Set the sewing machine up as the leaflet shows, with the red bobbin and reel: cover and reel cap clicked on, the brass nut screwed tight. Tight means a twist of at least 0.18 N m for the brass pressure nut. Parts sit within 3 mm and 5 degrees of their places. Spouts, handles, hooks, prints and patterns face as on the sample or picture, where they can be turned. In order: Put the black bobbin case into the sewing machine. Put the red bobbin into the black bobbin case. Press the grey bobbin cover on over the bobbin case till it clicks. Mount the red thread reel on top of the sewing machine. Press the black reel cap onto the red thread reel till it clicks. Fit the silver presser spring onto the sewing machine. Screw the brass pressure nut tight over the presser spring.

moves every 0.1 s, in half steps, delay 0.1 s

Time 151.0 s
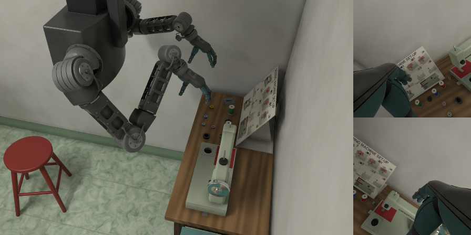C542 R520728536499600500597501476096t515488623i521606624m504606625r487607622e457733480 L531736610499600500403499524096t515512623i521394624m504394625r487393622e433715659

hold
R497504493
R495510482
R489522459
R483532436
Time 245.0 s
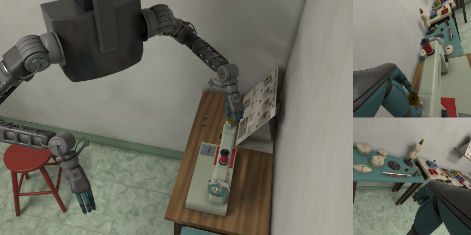C542 R419768438499600500552501415096t515488623i521606624m504606625r487607622e318708480 L563766540500600499455501589021t515478625i515428625m506457574r490460566e503711636

L500500498500386502500t500499500i500501500
L500500498501384504500t500495500i500505500e429582391
L500500498501384504500e489554415
L502498500500400502500t500495500i500505500e526532440
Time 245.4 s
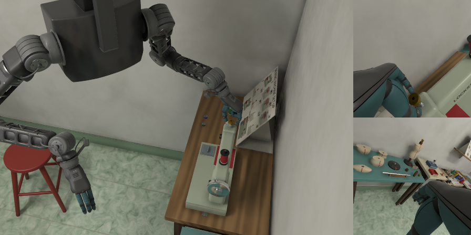C542 R419768438499600500552501415096t515488623i521606624m504606625r487607622e318708480 L563766540500600498405501532018t515476625i515430626m506457574r490460566e482730618

L502500500502422500500t500495500i500505500e537522455
L500500498502454502500t499500500i500505500
L500502498502480502500i500506500
Lt501495499i500504499
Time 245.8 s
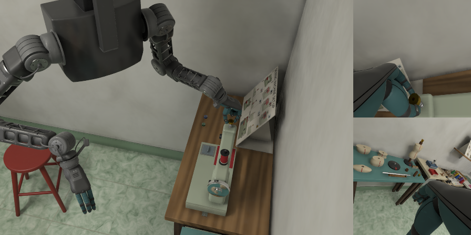C542 R419768438499600500552501415096t515488623i521606624m504606625r487607622e318708480 L564765540501600498403501476012t514473625i515435626m506457574r490460566e486735608

Lt502487497i501509497m500500498r500499498
Lt503481495i502514495m500500497r500500497
L500500498500500500500t503480494i503516494m500500497
Lt503482495m500500497r500500497
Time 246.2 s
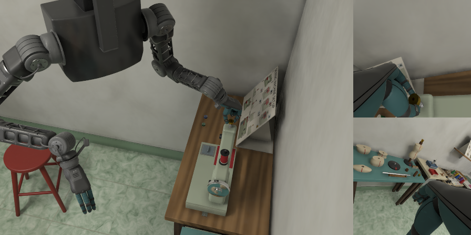C542 R419768438499600500552501415096t515488623i521606624m504606625r487607622e318708480 L564765540501600498403500474010t514472624i515437625m506456573r490460564e487736607

L500500498500512500500t502489498i501509498m500500497r500500497
L500500498500530500500t502491498i500507498m500500497r500500497
L502500500500558498500t502490498i501508498m500500497r500499497e517460574
L502500500500586498500t501492498m500500497r500499497
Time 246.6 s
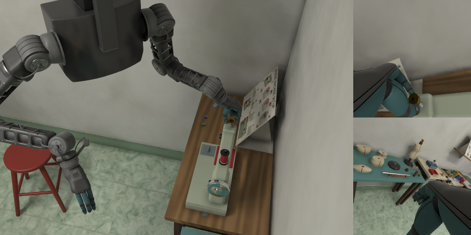C542 R419768438499600500552501415096t515488623i521606624m504606625r487607622e318708480 L563765540500600498401500483010t515471624i515437626m506456569r490460561e487734610

L502500500502604498500i501508498m500500497
L500500498502608498500t500489497i501510497m500500497r500499498e573394611
L500500498499610496500t500488497i502511497m500500497
L500500500500610498500t500486496i502513496m500499498
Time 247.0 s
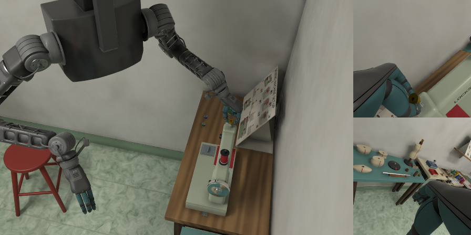C542 R419768438499600500552501415096t515488623i521606624m504606625r487607622e318708480 L563766540501600499411501546010t516471624i515437625m506456565r490459558e497719631

L500500500500602498500t500488497i502512497r500499499
L500500498500590498500t500487497i502514496m500499499
L500500498500580498500t500485496i503516495r500499499e603388494
L502500498500574500500t500489497i502512496e568442482
